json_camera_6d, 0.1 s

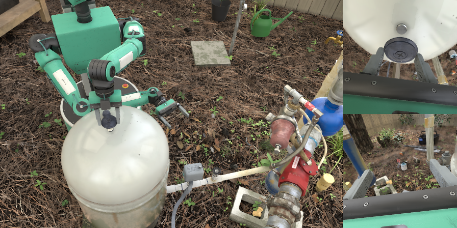R 35 33 1407, 64 64 -43, -77 47 -44, 110. L -237 26 1045, -1 83 55, 99 -8 14, 59. Camera 1731, 4 -66 -75
{"right": {"position": [0.035, 0.033, 1.407], "rotation": [0.076, -0.613, -0.786, -0.765, 0.470, -0.440], "gripper": 0.110}, "left": {"position": [-0.237, 0.026, 1.045], "rotation": [-0.158, -0.546, 0.823, 0.987, -0.082, 0.135], "gripper": 0.059}}

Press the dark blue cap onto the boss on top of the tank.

{"right": {"position": [0.035, 0.033, 1.406], "rotation": [0.076, -0.613, -0.786, -0.765, 0.470, -0.441], "gripper": 0.110}, "left": {"position": [-0.237, 0.028, 1.046], "rotation": [-0.158, -0.545, 0.823, 0.987, -0.083, 0.135], "gripper": 0.052}}
